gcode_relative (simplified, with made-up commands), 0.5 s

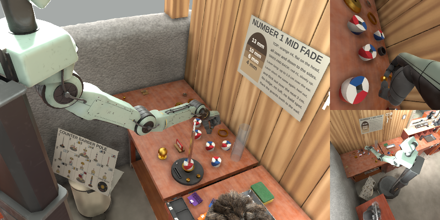R 783 -288 786, 2 -41 -91, 100 5 0, 5, tips 22 38 129, 24 70 131, 8 53 78, -13 50 70. Base. Camera -323 -575 1836, 68 37 -64, 51 -86 5

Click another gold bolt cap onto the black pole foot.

G91 G1 X-6.2 Y0.2 Z6.1 A0.0 B0.0 C0.0 S0.0
